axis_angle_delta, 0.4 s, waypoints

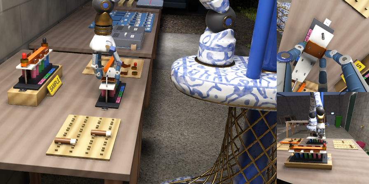R 480 177 106, 1 -1 -100, 100 0 1, 39, tips 0 -55 152, 12 7 150, -12 7 150. Base. Camera 265 1389 557, 6 -92 -39, -99 -9 5

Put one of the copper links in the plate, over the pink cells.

position: -0.1 0.1 -0.6; rotation: -0.84 0.54 -0.02 0.5; gripper: 2.5; thumb: 0.0 0.9 0.0; index: -0.2 -0.5 -0.2; middle: 0.2 -0.5 -0.2
base: 0.0 0.0 0.0
